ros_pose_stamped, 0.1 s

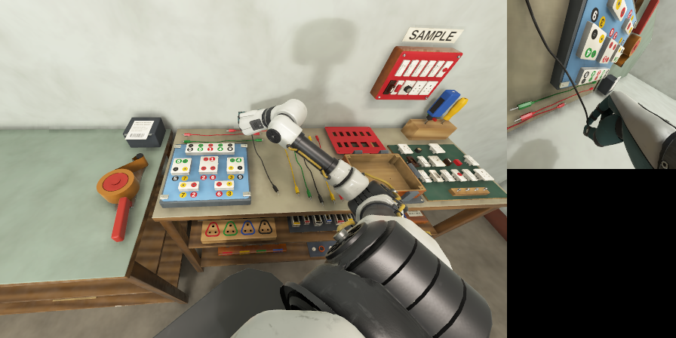R 568 -420 145, 85 -40 -34, 25 88 -39, 0, tips 15 39 124, 16 55 125, 7 44 68, -10 41 61, -22 40 55. Base. Head -38 46. Camera 94 -54 578, 48 -42 -77, -61 -79 5
pose: {position: {x: 0.5682, y: -0.4202, z: 0.1455}, orientation: {x: 0.002, y: 0.820, z: -0.241, w: 0.519}}
gripper: {position: 0.0000}
thumb: {thumb_x: 0.0151, thumb_y: 0.0388, thumb_z: 0.1237}
index: {index_x: 0.0162, index_y: 0.0552, index_z: 0.1250}
middle: {middle_x: 0.0066, middle_y: 0.0439, middle_z: 0.0679}
ring: {ring_x: -0.0096, ring_y: 0.0411, ring_z: 0.0606}
little: {little_x: -0.0217, little_y: 0.0402, little_z: 0.0550}
base: {forward: 0.0000, left: 0.0000, turn_left: 0.000}
head: {pan: -0.662, tilt: 0.806}

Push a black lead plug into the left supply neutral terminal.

pose: {position: {x: 0.5784, y: -0.4058, z: 0.1047}, orientation: {x: -0.008, y: 0.874, z: -0.156, w: 0.461}}
thumb: {thumb_x: 0.0151, thumb_y: 0.0416, thumb_z: 0.1228}
index: {index_x: 0.0161, index_y: 0.0527, index_z: 0.1242}
middle: {middle_x: 0.0065, middle_y: 0.0439, middle_z: 0.0680}
ring: {ring_x: -0.0096, ring_y: 0.0411, ring_z: 0.0607}
little: {little_x: -0.0214, little_y: 0.0402, little_z: 0.0551}
